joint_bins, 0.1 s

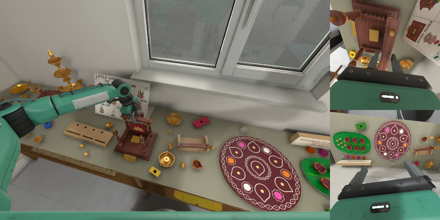R joints 23 117 -17 105 116 -91 6, 393 -588 517, 0 0 -100, 0 100 0, 110. L joints 73 37 -88 88 86 -75 -56, 621 162 181, -6 -20 -98, 97 -26 0, 37. Torso joints 742. Base. Head 0 47. Camera 135 -2 773, 68 0 -73, 0 -100 0

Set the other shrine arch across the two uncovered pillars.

128 128 128 128 128 128 128 255 129 128 129 129 129 127 128 85 128 128 128 128 128 128
